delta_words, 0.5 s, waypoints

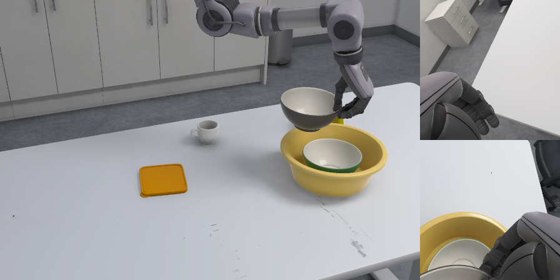R 314 600 1192, -39 90 17, 89 42 -19, 1, tips 14 39 124, 21 54 125, 5 57 125, -11 50 122, -29 51 110. L 435 591 1761, -17 99 5, -93 -17 32, 26, tips 15 -27 124, 22 -67 125, 5 -68 125, -13 -67 122, -32 -68 110. Base. Camera 801, 0 50 87, 100 0 0

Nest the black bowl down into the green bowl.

R up 1 near 1 tipaway 0 close 1t506531484i499484493m500488495r500501500l500501500 L left 1 near 1 tipaway 0t500500500i500500500m500500500r500500500l500500500 B492531594
